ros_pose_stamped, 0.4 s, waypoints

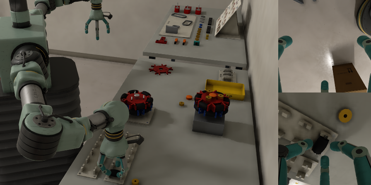R 281 -417 864, 0 0 -100, -50 -86 0, 34, tips 0 -34 146, 18 10 146, -18 11 147. L 397 608 999, 0 0 -100, -16 -99 0, 133, tips 0 75 147, 64 -37 147, -65 -37 146. Base. Camera 118 -1229 1651, 25 83 -50, 96 -27 2
right_pose: {position: {x: 0.2809, y: -0.4172, z: 0.8640}, orientation: {x: -0.966, y: 0.260, z: 0.001, w: 0.000}}
right_gripper: {position: 0.0342}
right_thumb: {thumb_x: 0.0000, thumb_y: -0.0338, thumb_z: 0.1464}
right_index: {index_x: 0.0182, index_y: 0.0100, index_z: 0.1463}
right_middle: {middle_x: -0.0177, middle_y: 0.0107, middle_z: 0.1465}
left_pose: {position: {x: 0.3974, y: 0.6080, z: 0.9994}, orientation: {x: 0.997, y: -0.081, z: -0.001, w: 0.001}}
left_gripper: {position: 0.1333}
left_thumb: {thumb_x: 0.0000, thumb_y: 0.0748, thumb_z: 0.1467}
left_index: {index_x: 0.0643, index_y: -0.0373, index_z: 0.1466}
left_middle: {middle_x: -0.0649, middle_y: -0.0372, middle_z: 0.1463}
base: {forward: 0.0000, left: 0.0000, turn_left: 0.000}

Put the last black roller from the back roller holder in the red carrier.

right_pose: {position: {x: 0.2803, y: -0.4191, z: 0.8520}, orientation: {x: -0.966, y: 0.258, z: 0.000, w: 0.001}}
right_gripper: {position: 0.0345}
right_thumb: {thumb_x: 0.0000, thumb_y: -0.0341, thumb_z: 0.1464}
right_index: {index_x: 0.0175, index_y: 0.0110, index_z: 0.1473}
right_middle: {middle_x: -0.0183, middle_y: 0.0105, middle_z: 0.1473}
left_pose: {position: {x: 0.3973, y: 0.6088, z: 0.9991}, orientation: {x: 0.997, y: -0.076, z: -0.002, w: 0.003}}
left_gripper: {position: 0.1330}
left_thumb: {thumb_x: 0.0000, thumb_y: 0.0747, thumb_z: 0.1467}
left_index: {index_x: 0.0650, index_y: -0.0379, index_z: 0.1464}
left_middle: {middle_x: -0.0649, middle_y: -0.0381, middle_z: 0.1459}
base: {forward: 0.0000, left: -0.0003, turn_left: 0.000}
